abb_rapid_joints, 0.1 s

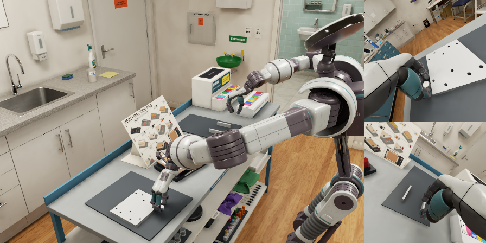R joints 97 71 -94 128 -135 66 -109, 599 -280 164, 0 1 -100, 100 -5 0, 24, tips 21 35 153, 30 80 155, 6 80 154. L joints 106 67 -120 102 56 -90 139, 592 565 35, 0 4 -100, 10 -99 -4, 30, tips 21 -33 154, 34 -83 155, 9 -83 155. Torso joints 530. Base. Camera -115 1495 1023, 48 -76 -44, -85 -52 -3
T_ROB_R: MoveAbsJ [97.0,70.7,-94.4,128.5,-134.5,66.5,-108.9], vmax, fine, tool0;
T_ROB_R: g_MoveTo 24.4;
T_ROB_R: Set_thumb [21.3,35.4,152.8];
T_ROB_R: Set_index [30.0,80.2,154.7];
T_ROB_R: Set_middle [5.9,80.2,154.3];
T_ROB_L: MoveAbsJ [106.1,66.9,-120.0,101.9,55.7,-90.1,139.3], vmax, fine, tool0;
T_ROB_L: g_MoveTo 30.0;
T_ROB_L: Set_thumb [21.4,-32.8,153.6];
T_ROB_L: Set_index [33.6,-83.1,154.6];
T_ROB_L: Set_middle [9.4,-83.2,154.8];
Set_torso [530.0];
Set_base [0.0,0.0,0.0];

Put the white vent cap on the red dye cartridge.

T_ROB_R: g_MoveTo 24.9;
T_ROB_R: Set_thumb [21.4,34.7,152.9];
T_ROB_R: Set_index [30.0,80.3,154.7];
T_ROB_R: Set_middle [6.0,79.6,154.3];
T_ROB_L: MoveAbsJ [105.6,66.7,-120.0,101.6,55.5,-89.6,139.5], vmax, fine, tool0;
T_ROB_L: Set_thumb [21.7,-33.4,153.0];
T_ROB_L: Set_index [33.6,-82.8,154.7];
T_ROB_L: Set_middle [9.3,-83.1,154.8];
Set_base [-0.1,0.1,0.0];
